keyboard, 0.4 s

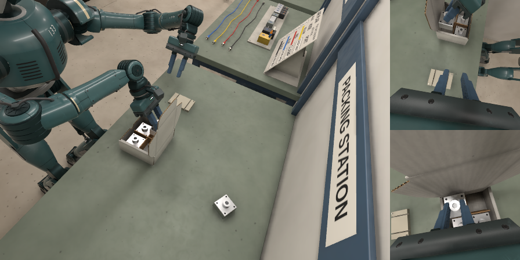R -20 645 546, 47 85 -21, -42 1 -91, 23. L 14 583 761, -21 87 -45, -91 0 42, 30. Base. Camera 747, 12 76 63, 99 -16 0

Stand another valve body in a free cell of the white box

R> d1 f33 x23
